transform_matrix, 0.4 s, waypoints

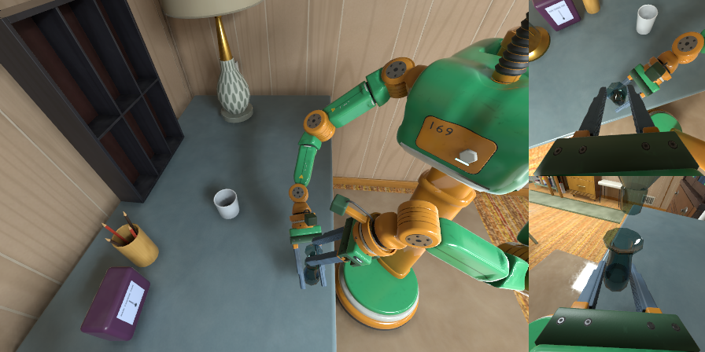R 470 -29 850, 44 76 -48, 87 -49 2, 41. L 459 -45 988, 33 -51 -80, -85 -52 -2, 38. Camera 647 114 1490, -33 -60 -73, -81 57 -10
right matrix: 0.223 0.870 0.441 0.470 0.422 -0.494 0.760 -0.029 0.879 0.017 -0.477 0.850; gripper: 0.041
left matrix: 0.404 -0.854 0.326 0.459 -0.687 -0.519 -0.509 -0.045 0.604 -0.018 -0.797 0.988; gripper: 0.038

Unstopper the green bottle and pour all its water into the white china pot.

right matrix: 0.307 0.801 0.514 0.478 0.316 -0.595 0.739 -0.062 0.898 -0.065 -0.436 0.857; gripper: 0.031
left matrix: 0.404 -0.855 0.326 0.459 -0.687 -0.519 -0.509 -0.044 0.604 -0.018 -0.797 0.988; gripper: 0.000
